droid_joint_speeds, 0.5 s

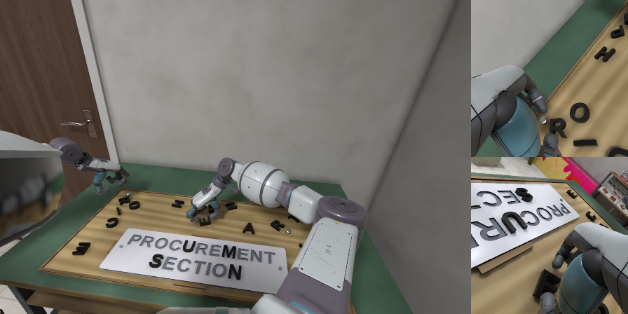R joints 97 40 -86 83 116 -70 -73, 721 -114 28, 0 0 -100, -30 95 0, 28, tips 24 25 134, 24 92 135, 9 54 93. L joints 102 57 -85 93 84 -52 2, 802 287 116, 0 0 -100, -83 56 0, 23, tips 24 -28 134, 25 -88 135, 9 -54 93. Torso joints 499. Base. Camera 28 -204 689, 89 -4 -46, -2 -100 5

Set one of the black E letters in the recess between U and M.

[-0.03, -0.01, 0.00, -0.01, -0.01, 0.01, -0.02, 0.76, 0.000, 0.000, 0.000, 0.000, 0.000, 0.000, 0.000, 0.000, 0.000, 0.00, 0.00, 0.00, 0.00, 0.00, 0.00, 0.00, 0.81, 0.000, 0.000, 0.000, 0.000, 0.000, 0.000, 0.000, 0.000, 0.000, 0.000, 0.000, 0.000, 0.000]
